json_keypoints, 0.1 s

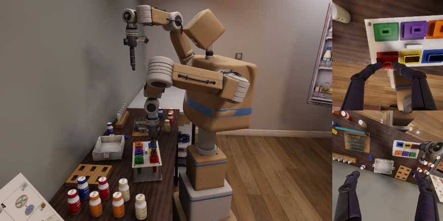R 380 -137 512, 2 0 -100, 0 100 0, 126, tips 0 -74 146, 0 74 147. L 317 108 136, -1 0 -100, -9 -100 0, 20, tips 0 18 146, 0 -19 146. Base. Camera 438 1014 683, -19 -92 -35, -98 20 -1
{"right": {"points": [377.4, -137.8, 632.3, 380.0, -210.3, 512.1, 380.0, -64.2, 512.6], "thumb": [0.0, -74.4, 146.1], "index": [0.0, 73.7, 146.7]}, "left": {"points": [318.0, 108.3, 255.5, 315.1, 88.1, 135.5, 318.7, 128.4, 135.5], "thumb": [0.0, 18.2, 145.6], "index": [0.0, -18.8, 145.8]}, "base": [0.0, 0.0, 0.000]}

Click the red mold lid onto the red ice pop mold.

{"right": {"points": [377.6, -137.5, 632.3, 380.2, -210.2, 512.1, 380.2, -64.1, 512.5], "index": [0.0, 73.6, 146.8]}, "left": {"points": [317.5, 108.4, 253.9, 315.4, 95.7, 133.9, 317.9, 121.0, 133.9], "thumb": [0.0, 11.8, 143.1], "index": [0.0, -9.8, 143.0]}}
